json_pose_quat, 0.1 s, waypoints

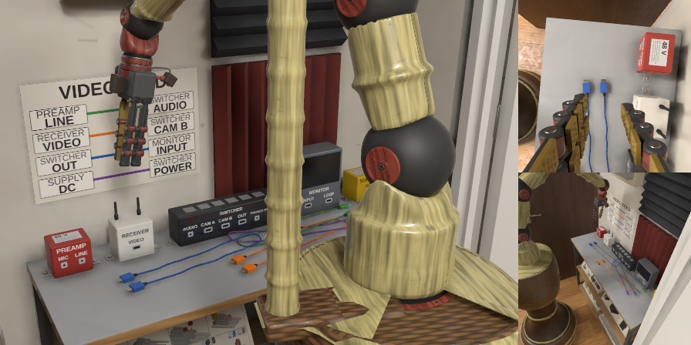R 533 405 1074, -11 19 -98, 89 46 -1, 37. Camera -718 362 1498, 92 -18 -36, -19 -98 0
{"arm": {"position": [0.533, 0.405, 1.074], "rotation": [0.097, -0.516, -0.849, -0.052], "gripper": 0.037}}

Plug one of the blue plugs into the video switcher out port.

{"arm": {"position": [0.533, 0.405, 1.051]}}
